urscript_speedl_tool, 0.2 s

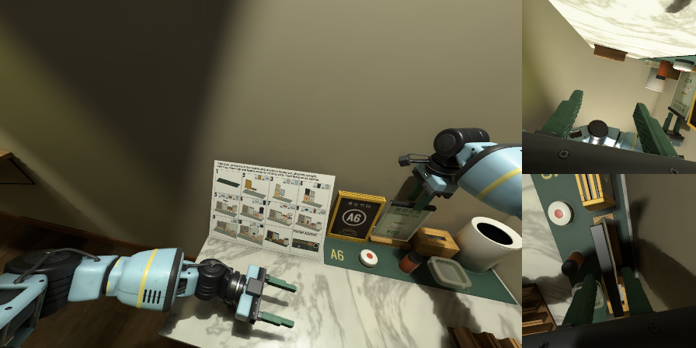R 480 425 401, 0 100 0, 20 0 98, 32. L 70 530 160, 96 18 -22, 22 0 98, 63. Base. Camera 633, 0 62 79, 100 0 0

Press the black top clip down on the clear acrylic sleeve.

speedl(in_tool([0.000, -0.002, 0.045, 0.00, 0.00, 0.00]), a=5) # right
rq_move(181) # right
speedl(in_tool([0.000, 0.000, 0.000, 0.00, 0.00, 0.00]), a=5) # left
rq_move(108) # left
set_base([0.000, 0.000, 0.00])
